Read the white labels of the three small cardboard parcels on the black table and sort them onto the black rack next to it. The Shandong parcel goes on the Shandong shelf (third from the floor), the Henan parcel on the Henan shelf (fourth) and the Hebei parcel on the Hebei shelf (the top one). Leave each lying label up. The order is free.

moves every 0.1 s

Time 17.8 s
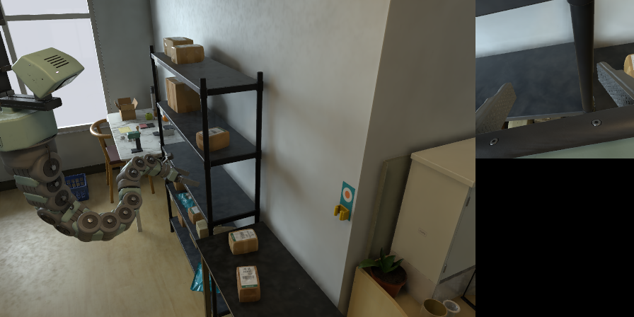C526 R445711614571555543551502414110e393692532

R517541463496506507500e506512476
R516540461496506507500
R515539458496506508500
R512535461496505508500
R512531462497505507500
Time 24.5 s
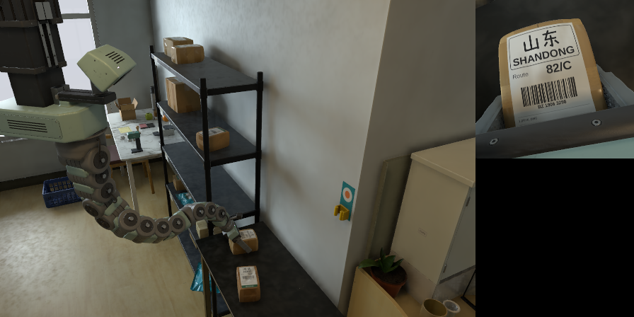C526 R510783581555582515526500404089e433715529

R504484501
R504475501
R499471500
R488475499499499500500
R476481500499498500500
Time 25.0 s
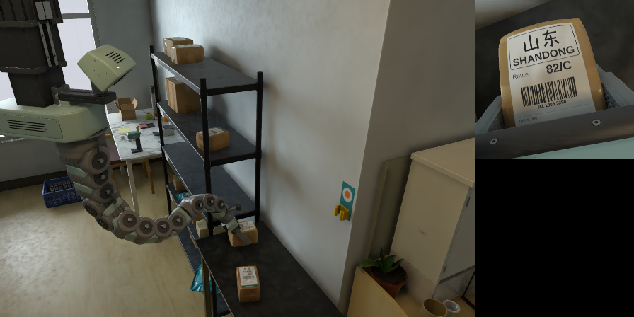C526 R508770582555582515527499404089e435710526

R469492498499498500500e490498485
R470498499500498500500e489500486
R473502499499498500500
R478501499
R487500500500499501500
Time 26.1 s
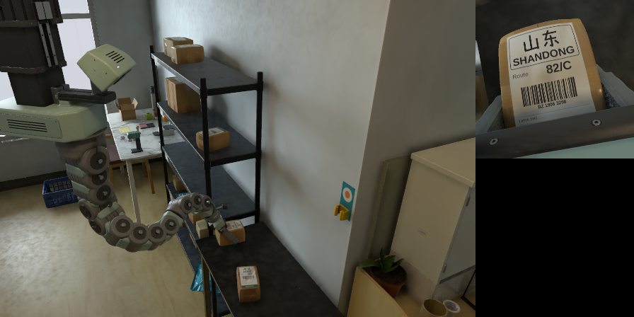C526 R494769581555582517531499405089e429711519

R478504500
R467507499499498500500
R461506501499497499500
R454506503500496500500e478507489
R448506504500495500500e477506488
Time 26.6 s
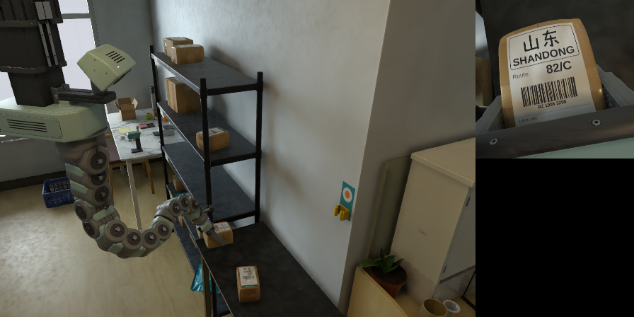C526 R476772581555582518535498406089e420715515

R446504507501495500500e477506492
R445504510501494500500
R447501516501494501500
R451498523500494501500
R457493534501494500500
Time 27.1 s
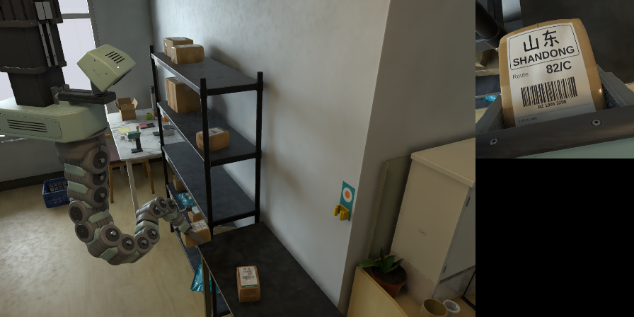C526 R449773587553581525544499410089e408718514

R464490542502494499500
R472486547502495499500e496496538
R477483549502496500500e498493543
R485480551502497500500
R492478551502498499500
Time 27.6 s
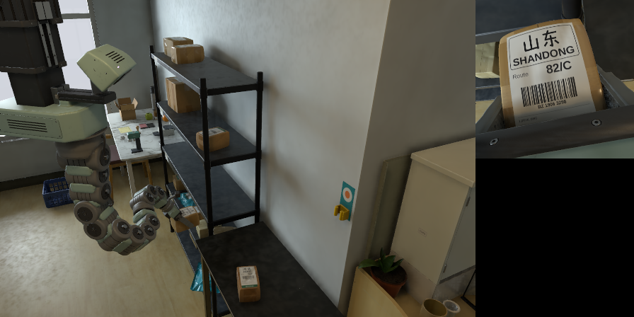C526 R434766611551580532551501414089e405716534

R503479550
R514481549501500499500
R524485547500502499500
R531490543499503500500
R536494539499504501500e508482543
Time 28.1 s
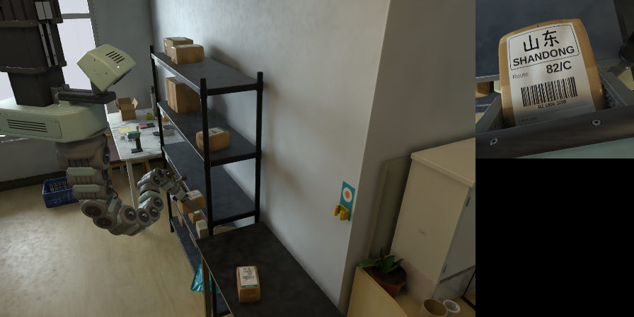C526 R442758637553579530549501413089e405710560

R539497536499504501500e507481541
R539500531499504501500e504483539
R537501527499504501500e502483537
R535502521500504501500e501483534
R532503519500503500500e498481532
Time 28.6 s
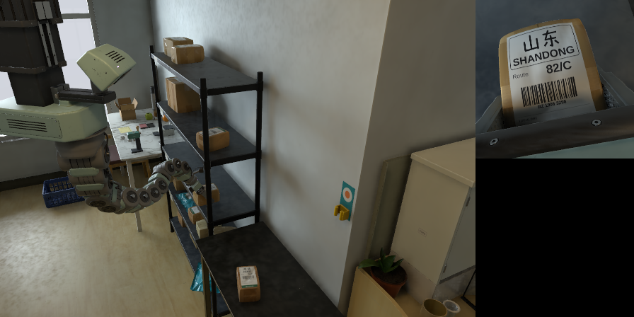C526 R461759653552582524543500410089e406700582

R526508514500502500500e497483528
R520512509500502501500
R512515504
R504515500
R501514497
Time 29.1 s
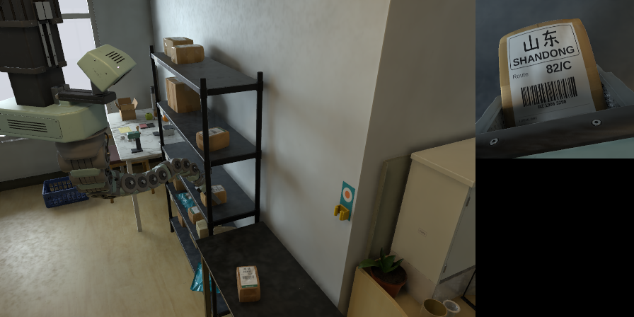C526 R469765658551583523540500409089e404694594

R501510497500500499500
hold
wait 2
R501503499500500500521
hold
hold
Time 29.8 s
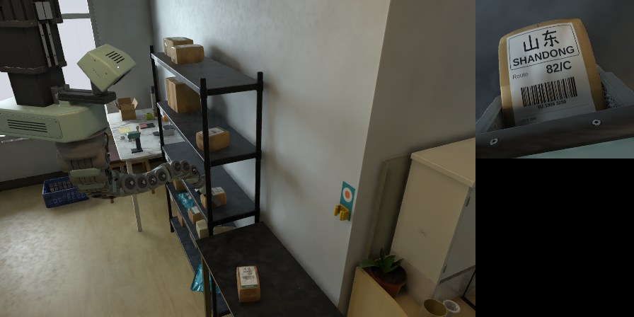C526 R469767658552582523540500408089e404695593

hold
hold
hold
R497498498
R492494495501501500500
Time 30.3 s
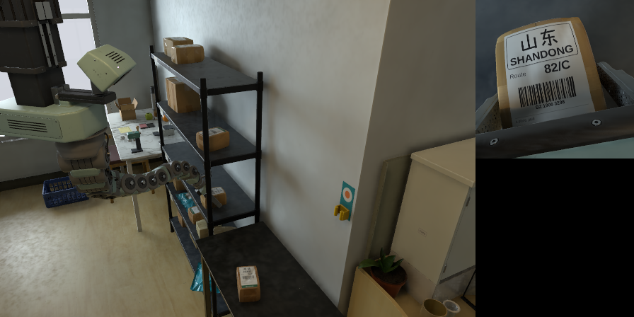C526 R469768657552582523540500408110e404695593

R484492491
R475492489500501500500
R467492487499500500500
R460491486499499500500
R459491484498499501500
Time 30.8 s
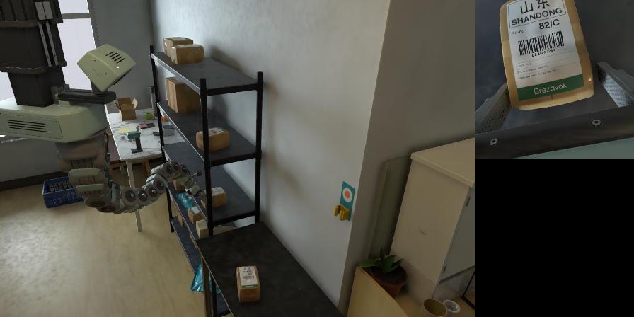C526 R454763651553582523540500408110e403703580

R461490485499500501500e493504483
R469490484e496503483
R477497478501501500500e499508478
R484501477502502499500e500510477
R490505479
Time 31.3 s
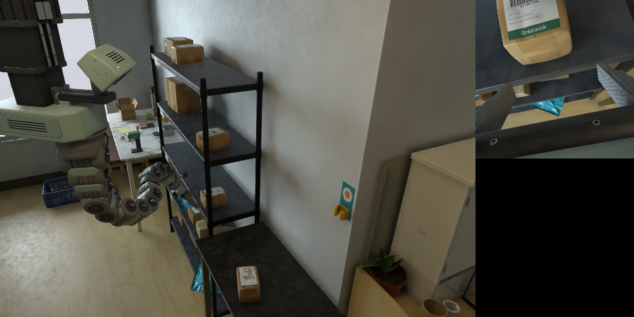C526 R439760641553581524540501408110e401707569

R494506484501501500500
hold
hold
hold
hold
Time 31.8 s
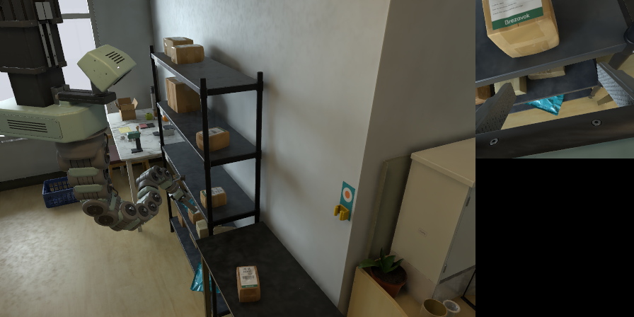C526 R438761637553581525539502408110e402709565

R503505489501501500500
R506510477501502499500
R509514465501503499500
R510514462502504499500
R513517453502505499500
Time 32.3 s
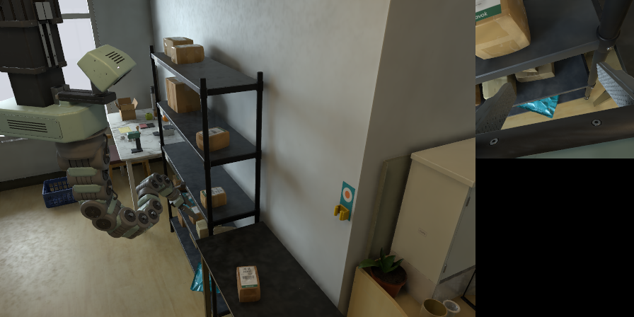C526 R441766624555580524535504406110e405714552

R513517448502506499500e508511451
R515517445501507499500e507509451
R517515446501508499500e505508454
R519513446501509499500e503507458
R523512446500511499500e502506463
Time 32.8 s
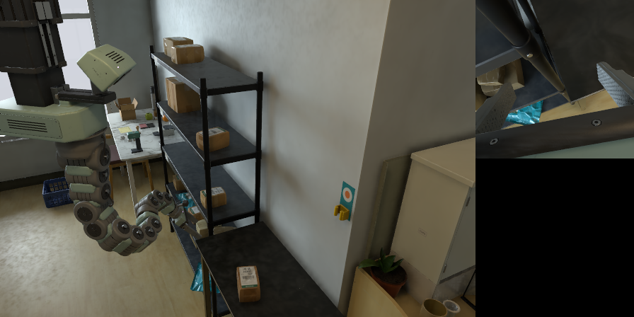C526 R450774596560578519523506403110e408719528

R530509451500514499500e504503473
R538505458500516498500e508502485
R547502465499518498500e512500498
R552500472499519499500e516499509
R554496479500520499500e520496518
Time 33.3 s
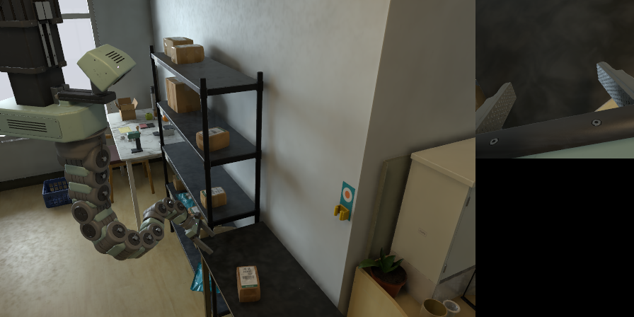C526 R471777575564577500493505400110e413720521

R553493483500520499500e523493524
R549492483499520500500
R546489486499520500500
R542488486499520500500
R538486486499520501500
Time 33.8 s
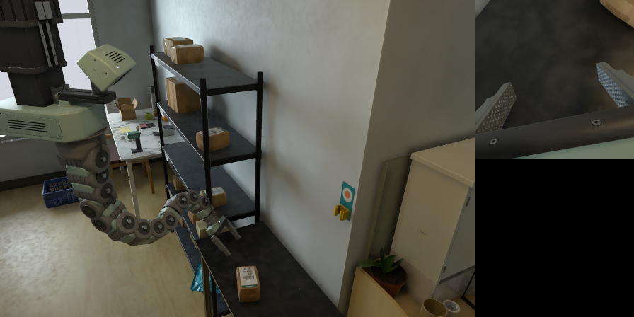C526 R497773566560577476458505409110e425715536

R533484486500520501500
R528482486500520501500
R521482484499520502500
R516481483499520502500
R511481481499520502500
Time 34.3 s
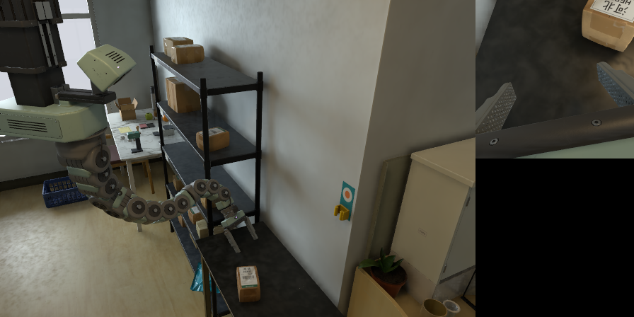C526 R511764558545578456428502430110e437704553

R507483478499520502500
R504486473499520501500e516473521
R501488470500519501500e515472515
R497491469500518501500e512471513
R494494468500518501500e513474510
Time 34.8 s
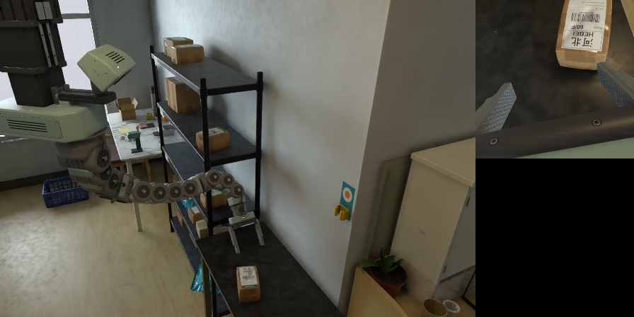C526 R513757543525579444409500460110e445689563

R493496470500516500500e513482504
R493497471500514500500
R494498475500512500500
R494498478500511500500
R495498481500509500500
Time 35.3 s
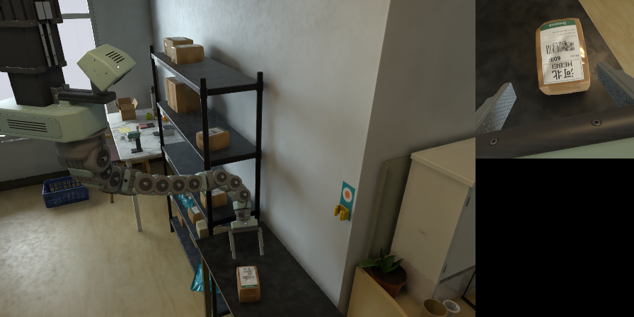C526 R510756528510579439401501484110e451683561

R496499485500507501500
R498499492500505501500
R500499498500502500500
hold
hold
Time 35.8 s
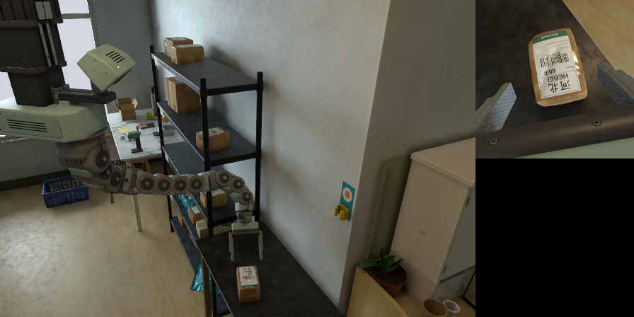C526 R509756524506579439400500491110e453682559

R500507496
R500515491
R500522485
R501524484
R502526483
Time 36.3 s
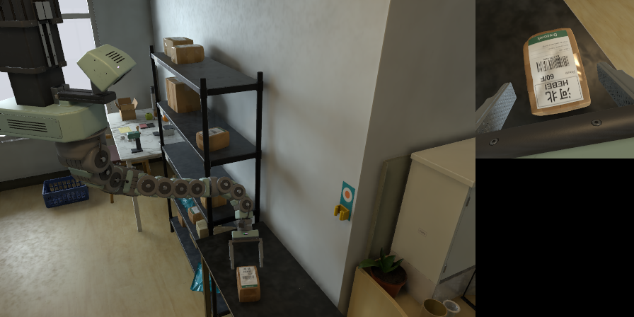C526 R509764519505579438400499491110e454687556

R503528484
R502527483
R501526484
R501523486
R501520488500499500494
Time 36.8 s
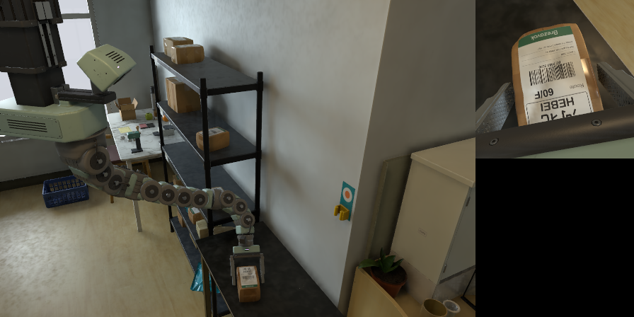C526 R510777511505579439400500491110e457695550

R500516490
R500511493
R501506497
R501502500501500499494
hold
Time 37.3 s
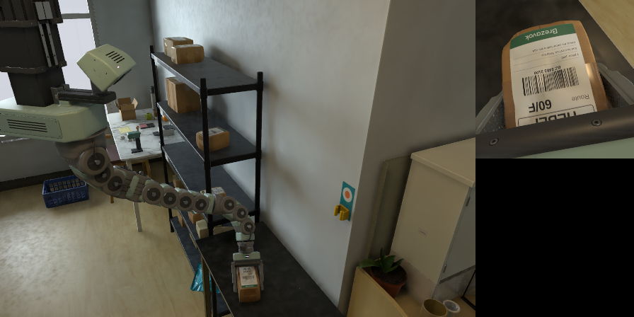C526 R510782508506579439400500490099e458698547

R500500500500500500494
hold
R500500500500500500494
hold
R500500500500500500494
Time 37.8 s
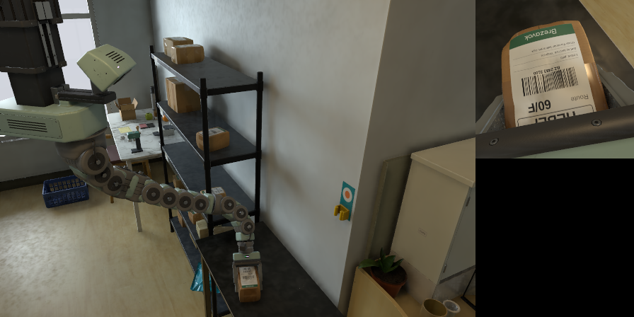C526 R510782508506579439400500490090e458698547

hold
R500499501
R500494505
R499488510e497493508
R499480515e496488512
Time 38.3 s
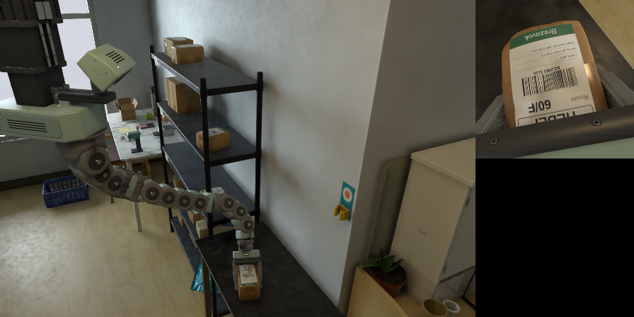C526 R510780510506579439400500490089e457696549

R498473516e495484514
R497468518
R497466520
R500466521
R502468520499499500500
